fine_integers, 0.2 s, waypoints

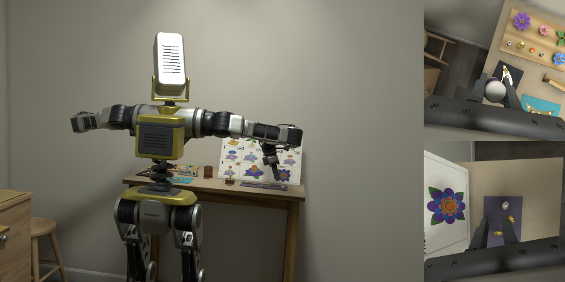R 422 -443 49, 8 -32 -94, -97 -24 0, 25. L 435 266 139, 38 5 -92, 11 -99 0, 30. Base. Camera -1604 -521 492, 97 20 -14, 21 -98 5
42224,-44334,4867,22881,-17983,3863,2492,43479,26648,13920,-30513,-1743,-6115,2969,0,0,0

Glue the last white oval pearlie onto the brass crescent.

41905,-44768,4768,22885,-17981,3866,2492,43461,26652,13916,-30513,-1743,-6115,2767,0,3,1
